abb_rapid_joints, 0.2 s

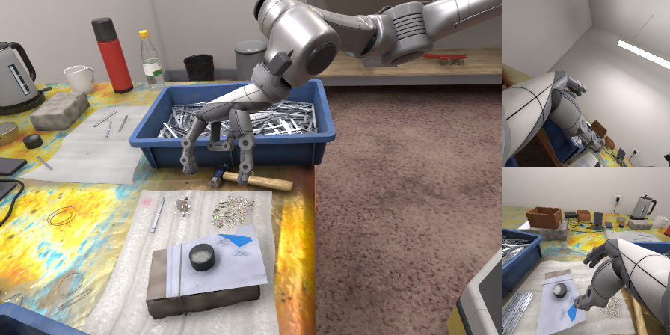R joints 21 55 2 87 -147 68 -107, 696 -534 185, 44 25 -86, 50 -87 1, 75, tips 11 6 134, 26 97 136, 7 97 135, -11 44 71. L joints 14 17 -31 107 -22 -7 118, 627 11 300, 33 -94 3, -88 -32 -35, 104, tips 9 10 133, 25 -112 135, 6 -113 135, -11 -113 131. Torso joints 604. Camera 878 -153 499, -44 -67 -60, -80 59 -8
T_ROB_R: MoveAbsJ [20.6,55.5,1.7,86.8,-147.1,67.8,-106.6], vmax, fine, tool0;
T_ROB_R: g_MoveTo 74.8;
T_ROB_R: Set_thumb [11.2,5.7,134.3];
T_ROB_R: Set_index [25.5,96.5,135.6];
T_ROB_R: Set_middle [7.0,96.9,135.5];
T_ROB_R: Set_ring [-10.8,43.8,70.9];
T_ROB_L: MoveAbsJ [14.3,16.7,-31.2,107.3,-22.4,-7.5,117.7], vmax, fine, tool0;
T_ROB_L: g_MoveTo 103.7;
T_ROB_L: Set_thumb [8.8,9.9,133.1];
T_ROB_L: Set_index [24.9,-112.5,134.8];
T_ROB_L: Set_middle [6.5,-112.5,135.3];
T_ROB_L: Set_ring [-11.4,-113.2,131.3];
Set_torso [603.8];

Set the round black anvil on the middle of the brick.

T_ROB_R: MoveAbsJ [20.3,56.3,2.1,87.3,-146.1,68.3,-106.8], vmax, fine, tool0;
T_ROB_R: g_MoveTo 91.5;
T_ROB_R: Set_thumb [9.2,-4.3,134.3];
T_ROB_R: Set_index [25.5,106.5,135.6];
T_ROB_R: Set_middle [7.0,105.9,135.5];
T_ROB_R: Set_ring [-11.3,43.6,70.3];
